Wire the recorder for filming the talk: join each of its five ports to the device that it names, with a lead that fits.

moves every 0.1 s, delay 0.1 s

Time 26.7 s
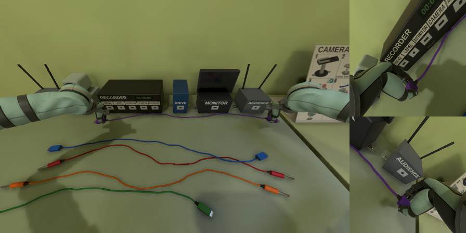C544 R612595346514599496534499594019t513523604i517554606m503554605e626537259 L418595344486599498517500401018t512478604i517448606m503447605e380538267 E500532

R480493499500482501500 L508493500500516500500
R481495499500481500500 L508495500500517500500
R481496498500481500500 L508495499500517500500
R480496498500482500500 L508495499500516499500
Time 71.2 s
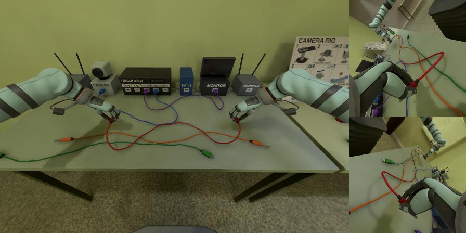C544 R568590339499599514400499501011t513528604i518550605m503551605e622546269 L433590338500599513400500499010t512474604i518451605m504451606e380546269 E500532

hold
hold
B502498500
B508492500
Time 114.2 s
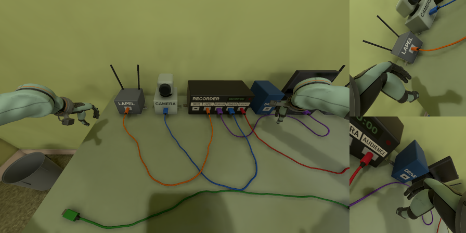C544 R616592342513599492550500587033t513517605i518562605m503561605e628538256 L410592338487599505469500405033t512484604i517438606m503438605e372537250 E500532

B474494500
B463492500
B454489500
B447487500
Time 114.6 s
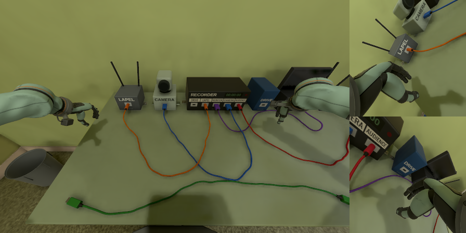C544 R616592341513599492550501587033t513517605i518562605m503561605e628537254 L410592337487599504469500405033t512484604i517438606m503438605e372537248 E500532

R501499499 B443487500
B440486500
B438485500
B439486500
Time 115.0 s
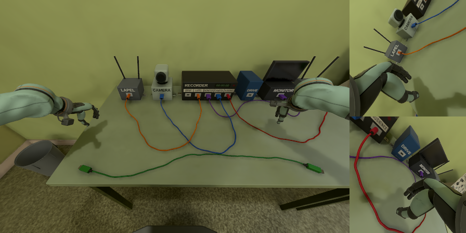C544 R616592342513599492550500587033t513517605i518562605m503561605e628538256 L410592338487599505469500405033t512484604i517438606m503438605e372537250 E500532

B442487500
B446488500
B453489500
B461491500
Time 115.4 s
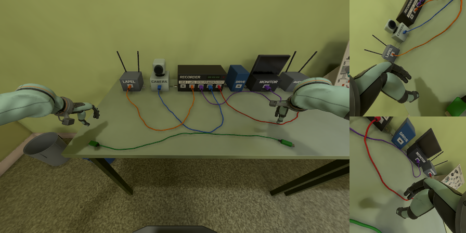C544 R616592343513599493550500587033t513517605i518562605m503561605e628538257 L410592339487599505469501405033t512484604i517438606m503438605e372538252 E500532

B471493500
B481495500
hold
L499500501
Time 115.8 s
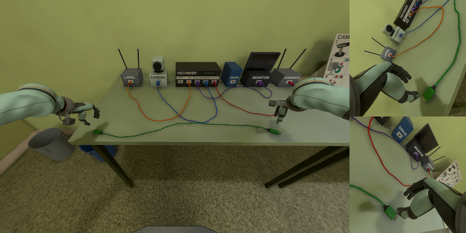C544 R616592343513599493550500587033t513517605i518562605m503561605e627538258 L410592339487599505469501405033t512484604i517438606m503438605e372538253 E500532

hold
hold
hold
hold
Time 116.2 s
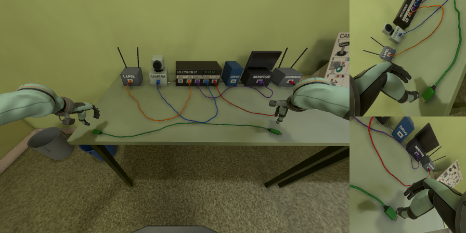C544 R616592342513599492550500587033t513517605i518562605m503561605e628537255 L410592338487599504469500405033t512484604i517438606m503438605e372537250 E500532

hold
hold
hold
hold
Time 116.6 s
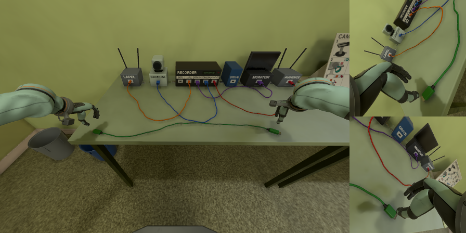C544 R616592342513599492550500587033t513517605i518562605m503561605e628538256 L410592339487599505469500405033t512484604i517438606m503438605e372538251 E500532

R502509494t500501500i500499500 L500509495500498500500t500499500i500501500
R504520490 L500520492500496500500
R503526492 L500527493500496500500
R502529495501500501500 L500529496
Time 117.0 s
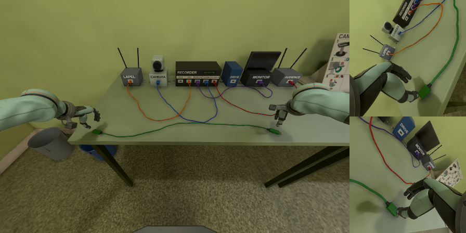C544 R617597341513599492550500587032t513517605i518561605m503561605e629539255 L410597337487599504472500404032t512483604i517438606m503438605e372539251 E500532

R500524498 L500523499
R500516499 L500516499
R500507498 L500507498
R500501498 L500501498
